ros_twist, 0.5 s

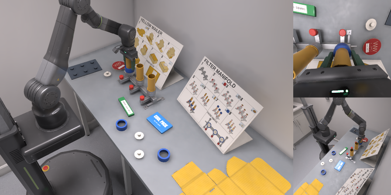R 591 111 118, 0 0 -100, -11 99 0, 58. Base. Camera -38 -951 1087, 41 57 -71, 82 -58 0

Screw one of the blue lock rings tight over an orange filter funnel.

twist: {linear: {x: 0.001, y: 0.000, z: -0.006}, angular: {x: 0.00, y: 0.00, z: 0.02}}
gripper: {position: 0.055}
cmd_vel: {linear: {x: 0.000, y: 0.000}, angular: {z: 0.000}}
